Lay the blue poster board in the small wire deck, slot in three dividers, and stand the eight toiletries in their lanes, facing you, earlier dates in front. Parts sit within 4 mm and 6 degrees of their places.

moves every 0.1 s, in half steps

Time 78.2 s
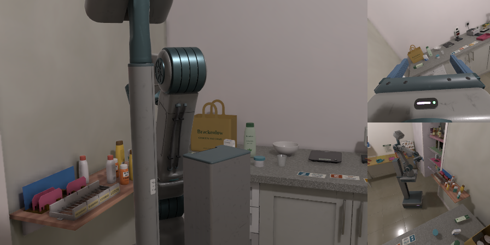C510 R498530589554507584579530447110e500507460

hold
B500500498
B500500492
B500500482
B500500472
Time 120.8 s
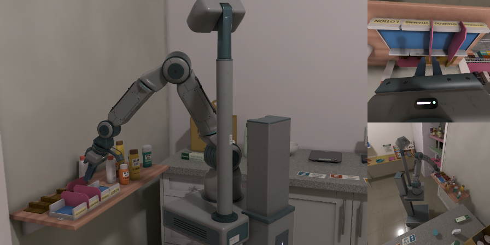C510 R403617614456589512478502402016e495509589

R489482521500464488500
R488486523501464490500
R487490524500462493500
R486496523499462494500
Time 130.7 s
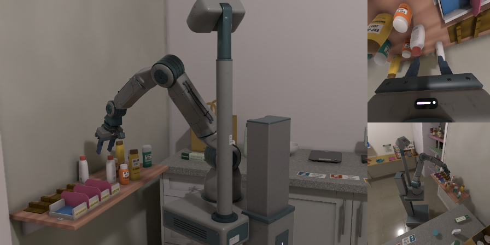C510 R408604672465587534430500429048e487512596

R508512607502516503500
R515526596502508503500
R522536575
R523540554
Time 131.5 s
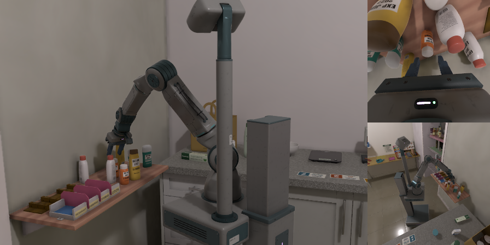C510 R414615694466586537426499433048e480517613

hold
hold
R499508503
R497518507
R496526509
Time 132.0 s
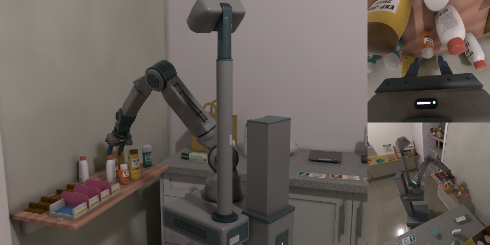C510 R414616695466586537426499433048e479518614

R496530509
R496526505501500497500
R497518502
R498508501500500500500
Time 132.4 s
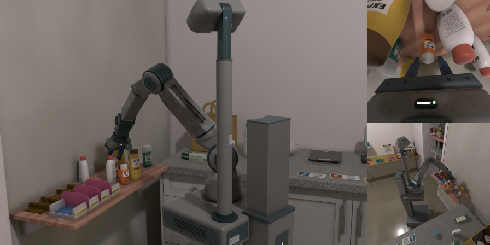C510 R413622696467587537426500433048e476520617

hold
R501500502
R500500500500500500478
R500500500
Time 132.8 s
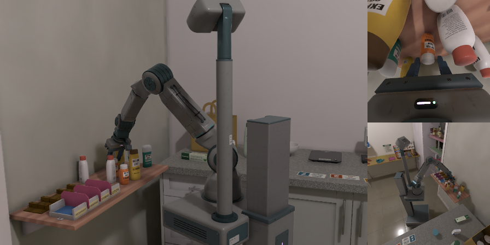C510 R413622696467587537426500433032e477520617

hold
hold
R500500500500500500492
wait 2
R500486500
R497468499
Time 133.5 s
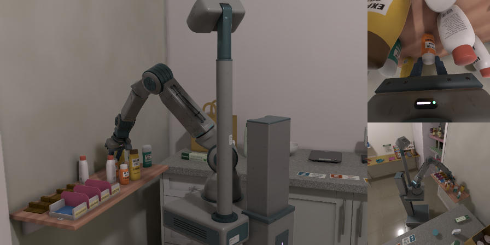C510 R413621696467587537426500433032e477520617

R486450492500496500500
R474438483500490500500e511488475
R458430469500480500500e514486477
R448432452500472500500
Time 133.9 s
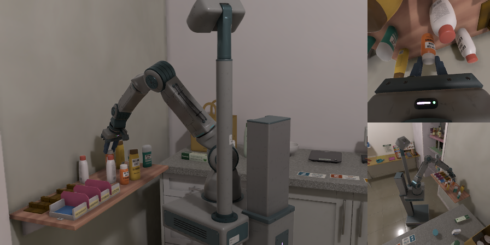C510 R407609692464587534432500427032e479517612

R451440434500466500500
R458452418500464500500
R467464406500464500500
R475474401500464500500
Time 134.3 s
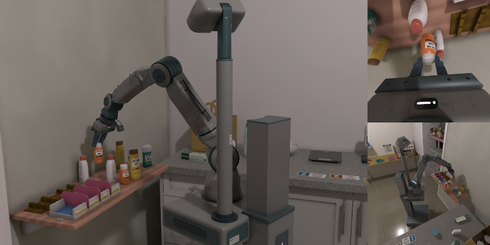C510 R398598675456587524453500412032e486512609

R482478396498464501500
R487482396498464501500
R490490394500464500500
R494500394500464500500
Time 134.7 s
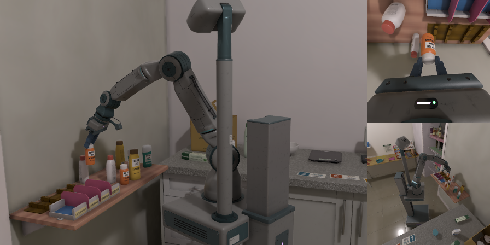C510 R394594652451587511479500402032e494508606

R499508393500464500500e521490485
R502518398500466500500
R506530410499468498500
R512542427499472498500
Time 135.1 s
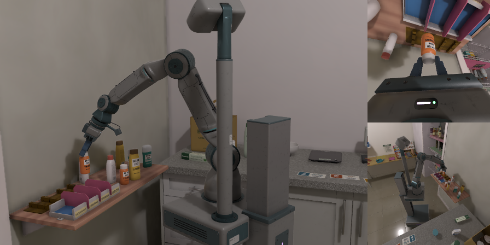C510 R395598630450587498504501400032e498506603

R518550452498482501500
R519550473498490501500
R516540488500494500500
R511528496
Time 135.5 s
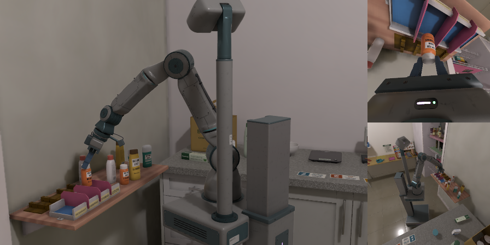C510 R398608623450586493514500401032e497507605

R506512499
hold
hold
R500500500
R500502500
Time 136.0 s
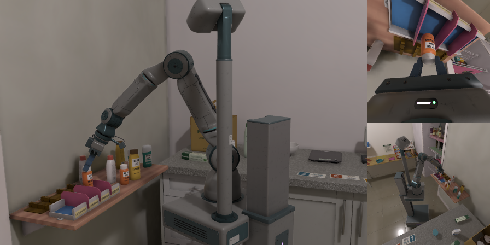C510 R399610623450587493515500401032e497507605

R497512499
R496524498501500497500
R497532499
R499532498
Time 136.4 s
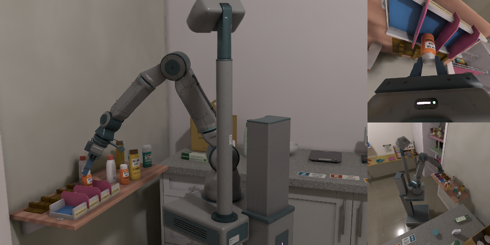C510 R398615622451587493515500401032e493508606

R502524499
R501514502
R500508500
R500504500500500500510
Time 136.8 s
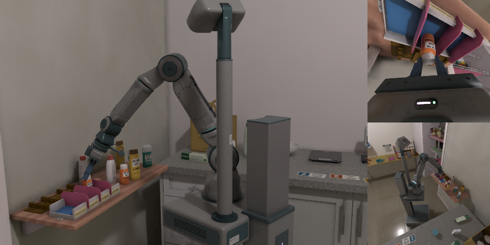C510 R398618622451587493514500401032e491509607

hold
hold
hold
hold
hold
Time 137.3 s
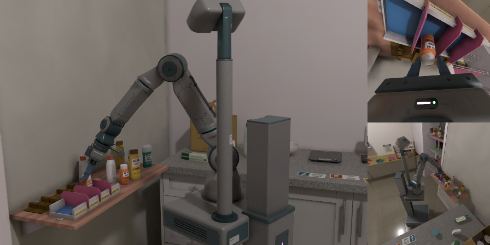C510 R398619622451587493514500401042e491509607

R505486501
R509468504
R520454514500506500500
R531450528500512500500
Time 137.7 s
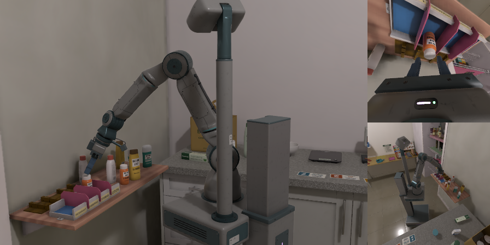C510 R401611624451587495512500401042e496507606

R542458547499522498500
R550472563498530497506
R553490576501536497500e529490494
R551502581501538497500e519494496
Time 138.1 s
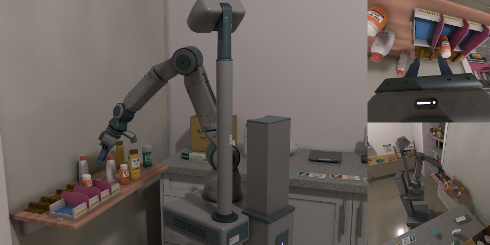C510 R412606639453588506488500401048e505503605

R551512581500536500500e509496504
R550520584501536502500
R548522581501536502500
R545522575501534502500
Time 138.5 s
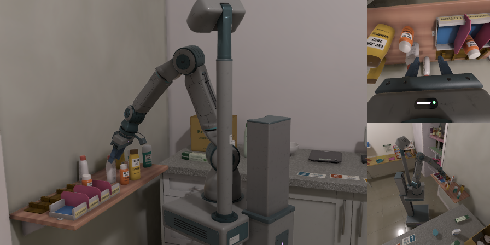C510 R423610657455587518462500408048e506503607

R540520567501528502500
R533518555501520502500
R524514539501510502500
R516508527501504502500
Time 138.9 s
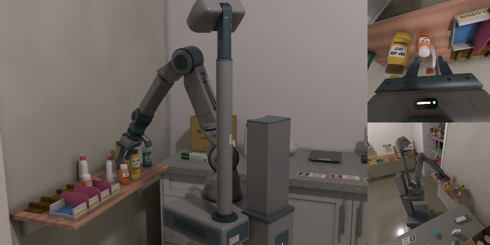C510 R429614667456587524451500413048e505503611

R508504514
hold
R500500500502500499500
hold
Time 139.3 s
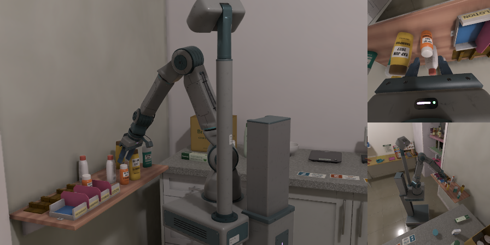C510 R430614668457587525450500413048e505503612

hold
R499508505
R496518509
R495526510
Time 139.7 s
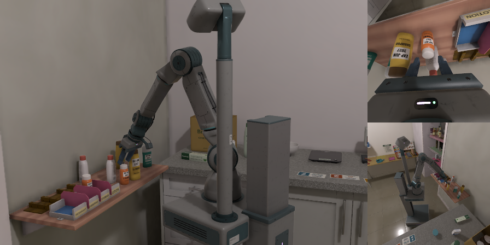C510 R430617670457587525450500413048e504504613

R494530506
R495526503
R497520502
hold
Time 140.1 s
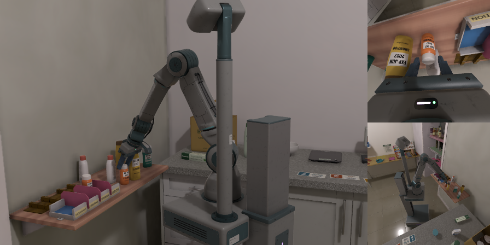C510 R429622671457587525450500413048e500506618

hold
hold
R500500500500500500478
hold
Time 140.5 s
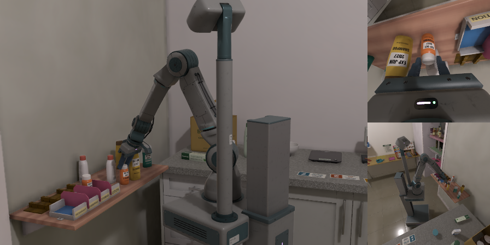C510 R428622671457587525450500413032e500506618

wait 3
R500500500500500500492
hold
hold
R500486500
R499468498
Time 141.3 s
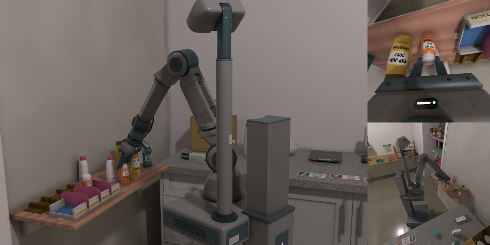C510 R428620671457587525450500413032e501506617

R495450484
R491442466500498500500
R482438443500490500500
R476442426500482500500
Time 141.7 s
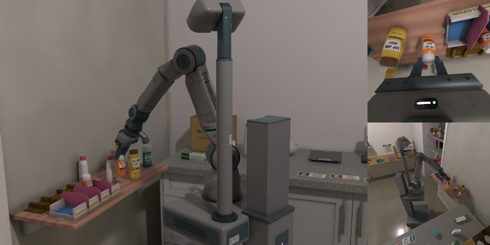C510 R425607661455587523455500411032e507503607

R472450414500478500500
R469456409498476501500
R467464406498476501500
R467474403500476500500
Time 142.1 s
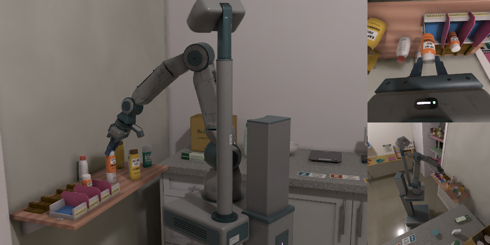C510 R419598641452586514471500404032e515500604

R467484403500476500500
R469494406500478500500
R474510422500484500500e483506475
R479528438500490500500
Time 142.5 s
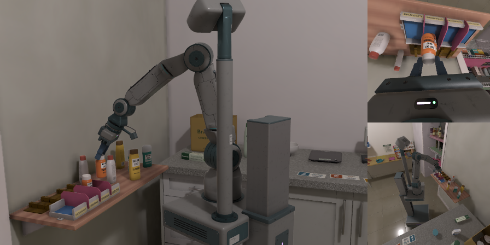C510 R413599622451587508485500401032e515501600

R484542458500494500500
R490548480
R497540495
R500528500
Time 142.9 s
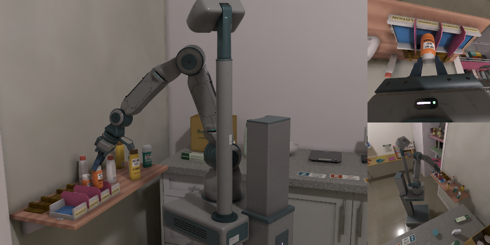C510 R411608618451587507487500401032e508503597

R501514502
hold
hold
hold
R497512502500498500500
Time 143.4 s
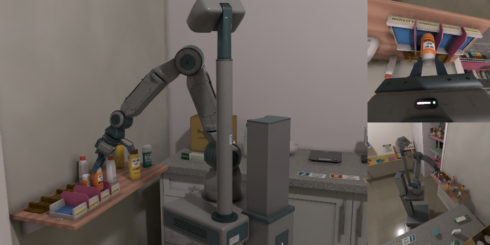C510 R411609618451587507487500401032e507503597

R491526505500496500500
R493534504
R498534501
R500526500
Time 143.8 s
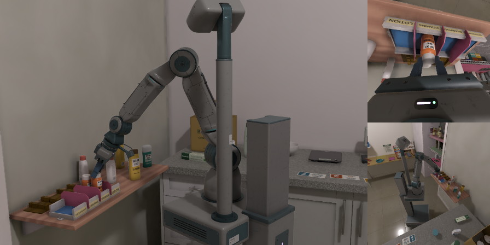C510 R409616618451587506488500401032e501505599

R500516500
R500508500
R502504499500500500510
hold
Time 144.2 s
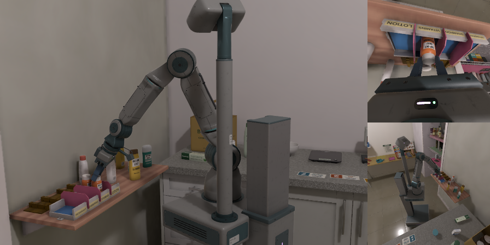C510 R409619618450587506488500401040e500505600

hold
hold
hold
hold
R503484501
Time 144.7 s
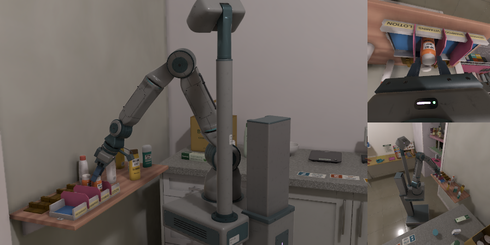C510 R410619618451587506488500401042e500505600

R508468502
R514452512
R519446528
R521450558500502500500
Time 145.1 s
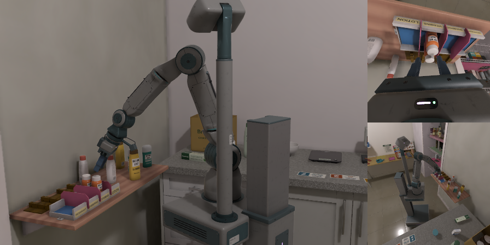C510 R413608623450587506488500401042e508503600

R522458583499506498500
R520468600498516497500
R520478607499528494500e494502506
R521486609499534494500e483506499
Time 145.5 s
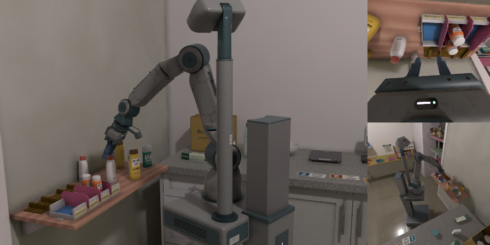C510 R417601645455588512473500404042e511501604

R520488607500536496500
R520490611501538497500
R521492613502538499500
R523496612502538499500
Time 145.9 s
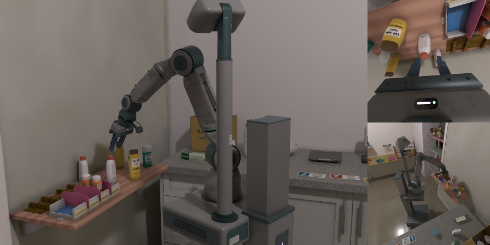C510 R422600669461589524448500415042e505503605

R524500609502538499500
R527508607503538501500
R527516607504538502500
R527522603505536504500e446528523
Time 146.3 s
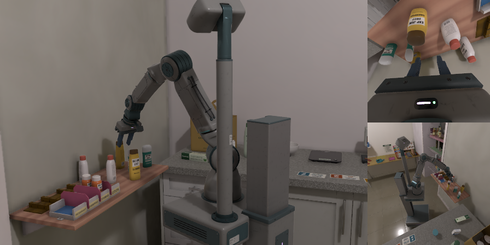C510 R428602693469588535426501433042e495508609

R525524597505532504500e448530526
R522522583505524504500e460524531
R517518567502514503500e474518534
R513512546501506502500
